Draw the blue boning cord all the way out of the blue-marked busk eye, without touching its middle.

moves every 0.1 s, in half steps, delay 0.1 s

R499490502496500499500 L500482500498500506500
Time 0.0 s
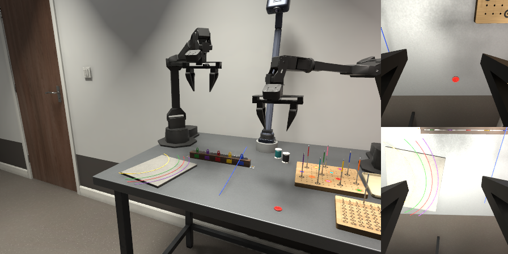C513 R511518482500600501589501455066 L569546434502600500589499454066

R498498495
R498508482494500500495
R494530462491500501500
R492556438488500504497
R495576418487500506500
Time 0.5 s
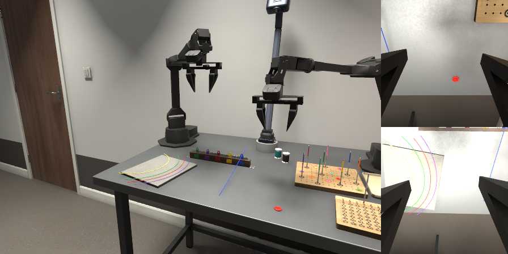C513 R511520479499600499589500455058 L569546434502600500589499454066

R497586404485500506496
R504590398485500506500
R507592394483500507496
R514590393483500507500
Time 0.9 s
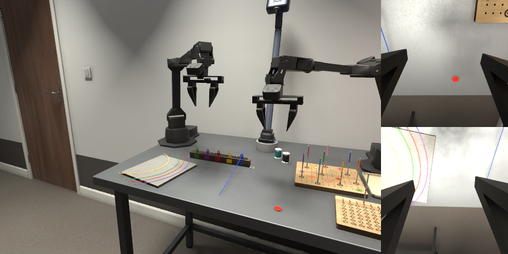C513 R511535464496600492589500455050 L569546434502600500589499454066

R520588393483500507497
R529582392483502507500
R538576390481500506496
R546572391481500506500
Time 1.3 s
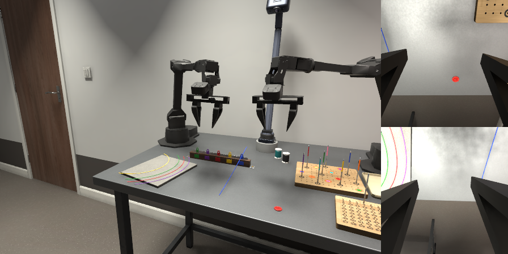C513 R513551447492599485589501454043 L569546434502600500589498454066

R552572391481498506497
R554572394479498505500
R552576397479498505497
R547572408482500504500
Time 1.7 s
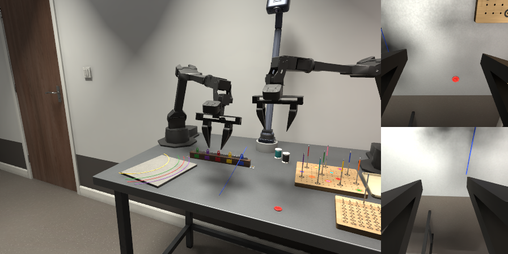C513 R521565431488597478589501455037 L569546434502600500589498454066

R535566423484500503500
R523552440485500501500
R511534457487500502500
R506514470
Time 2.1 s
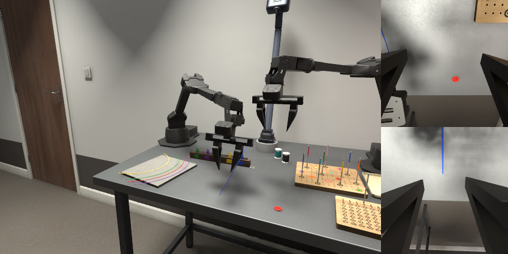C513 R526579421485595472589500454037 L569546434502600500589498454066

R505498480
hold
hold
R503482491
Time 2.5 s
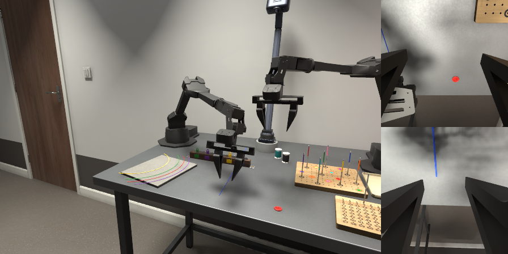C513 R526582419484594471589501454037 L569546434502600500589498454066

R500488494
R494498498
R485514501
R479524499
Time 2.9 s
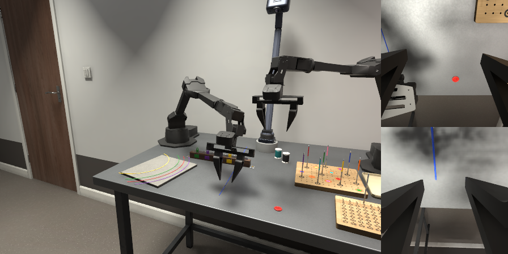C513 R525586419484594471589501455037 L569546434502600500589498454066

R478522490
R482518483
R489514483
R494514487
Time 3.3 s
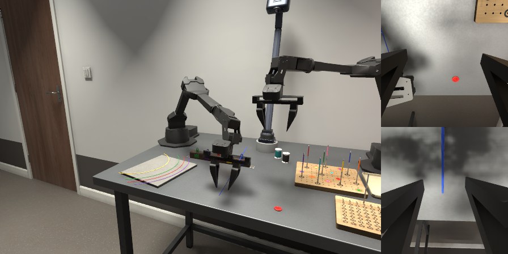C513 R522591418485594470589500454037 L569546434502600500589498454066

R497506490
hold
R498498493496500499464
hold
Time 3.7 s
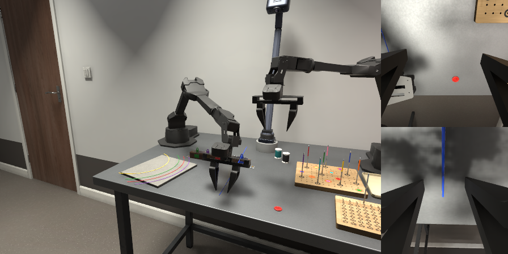C513 R523592418485594469589499455031 L569546434502600500589498454066

hold
R489498496
hold
hold
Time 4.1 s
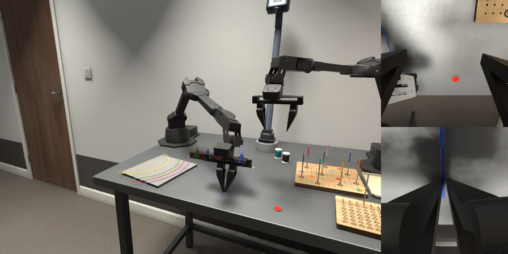C513 R524592418486594468590498456000 L569546434502600500589498454066

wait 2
R480490495
R479482493499504502500
R474466485499506504500
R465452473497510503500
R454444456492512504500
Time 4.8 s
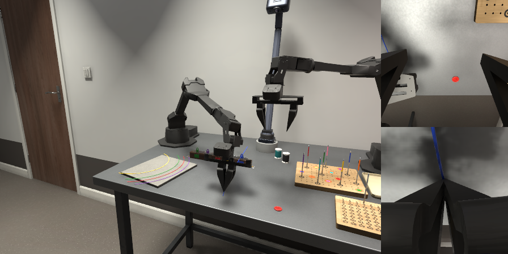C513 R523591418485594469589500454000 L569546434502600500589498454066

R447446446490512503500
R437456442490512503500
R429466442490512503500
R420476445490512503500
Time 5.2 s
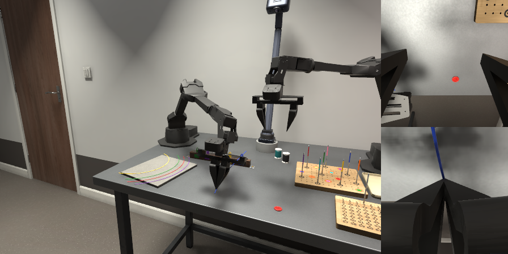C513 R515586411481593468586500449000 L569546434502600500589498454066

R418486450490512503500
R420494456490512503500
R426502462490512503500
R442506467490510503500
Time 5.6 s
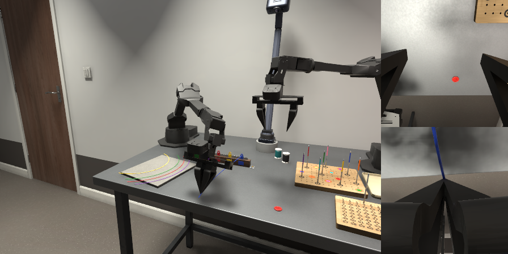C513 R502587405477592467582500443000 L569546434502600500589498454066

R455508472489508502500
R471504475
R482498479491504501500
R488496485
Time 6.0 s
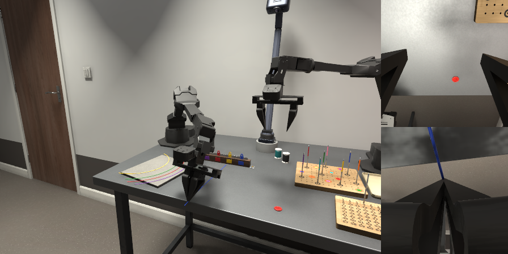C513 R495591401474590466579500439000 L569546434502600500589498454066

R494486487
hold
hold
R498478489494500500516
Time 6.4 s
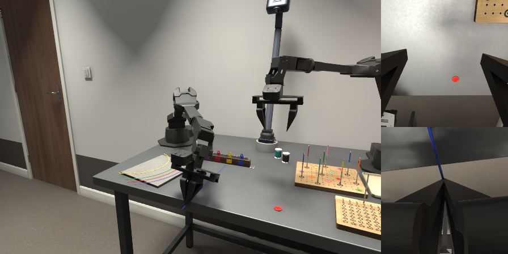C513 R494593401473590466579500439000 L569546434502600500589498454066

hold
hold
hold
R499476489494500500540
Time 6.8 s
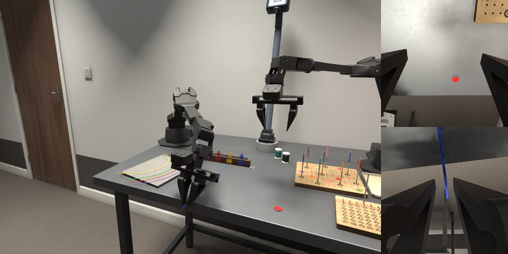C513 R494593401473590466579500439016 L569546434502600500589498454066

R502466494494500500540
R506450500494500500540
R515422512494500500532
R526386524
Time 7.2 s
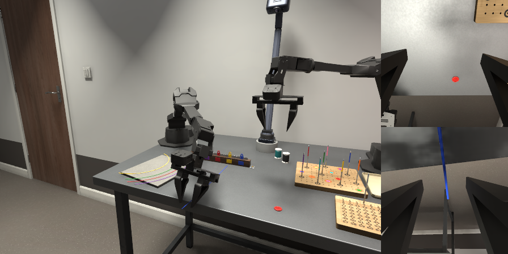C513 R494594402473591467579501438047 L569546434502600500589498454066

R534348529
R539334533
R535344533
R529362531
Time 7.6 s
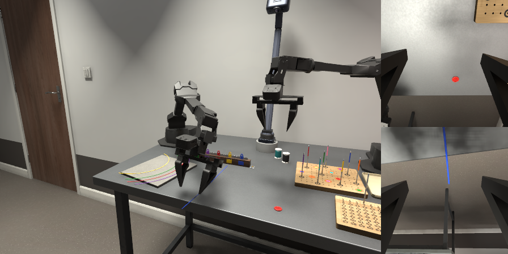C513 R498579407473590467579502439066 L569546434502600500589498454066

R521388524
R513410517
R507430509
hold
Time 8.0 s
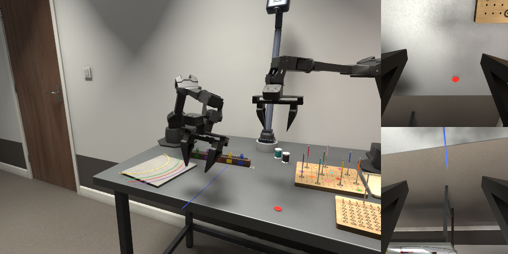C513 R502568411473590467579502439066 L569546434502600500589498454066

R502448501
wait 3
R501450498491500497500
hold
hold
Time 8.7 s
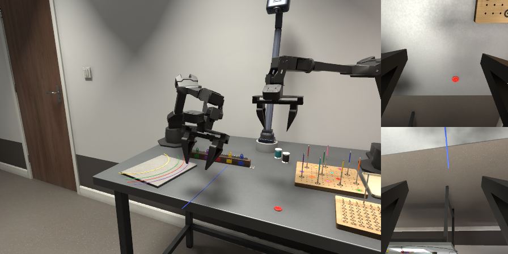C513 R502567412473591468579502439066 L569546434502600500589498454066

R501450498
hold
hold
hold
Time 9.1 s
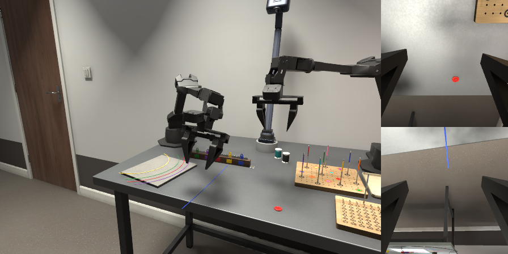C513 R502567412473591468579502439066 L569546434502600500589498454066

hold
hold
hold
hold
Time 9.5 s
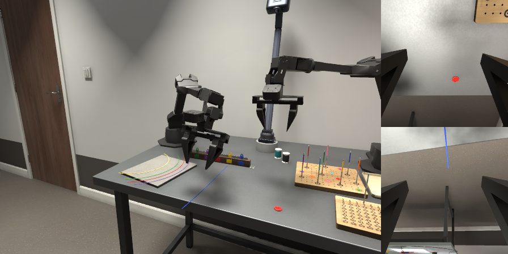C513 R502567412473591468579502439066 L569546434502600500589498454066

done
